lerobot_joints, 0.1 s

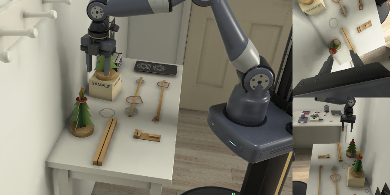R joints 27 43 57 -1 79 109, 553 -252 268, -1 -1 -100, -70 72 0, 56. Torso joints 543. Base. Camera 960 840 867, -42 -75 -52, -89 45 8
{"j1.pos": 26.8, "j2.pos": 43.5, "j3.pos": 57.1, "j4.pos": -0.8, "j5.pos": 79.4, "j6.pos": 109.1, "grip.pos": 50, "t1.pos": 543.3, "forward.pos": 0.0, "left.pos": 0.0, "turn_left.pos": 0.0}

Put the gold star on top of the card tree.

{"j1.pos": 26.9, "j2.pos": 40.3, "j3.pos": 62.0, "j4.pos": -0.4, "j5.pos": 78.0, "j6.pos": 108.9, "grip.pos": 63, "t1.pos": 543.2, "forward.pos": 0.0, "left.pos": 0.1, "turn_left.pos": 0.0}
